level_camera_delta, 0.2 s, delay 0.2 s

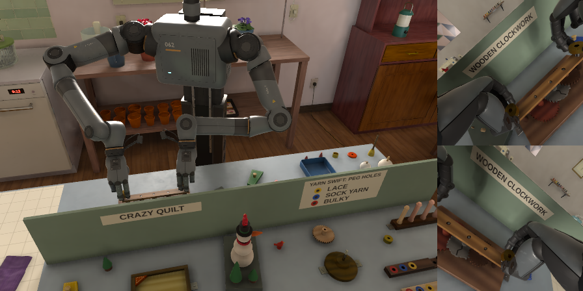R -327 819 816, 0 100 0, 18 0 -98, 22, tips 17 27 123, 25 65 125, 6 66 124, -13 42 57. L -123 820 859, -1 100 0, -5 0 100, 23, tips 17 -26 123, 25 -65 124, 6 -65 124, -14 -42 56. Base. Camera 913, 0 60 80, 100 -1 0

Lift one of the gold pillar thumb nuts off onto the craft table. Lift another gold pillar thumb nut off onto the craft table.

R500498500500500499485t502515496i500493498m500493497r500500500 L500498500500500500485t501486496i499507498m500508497r500500501 B500500500
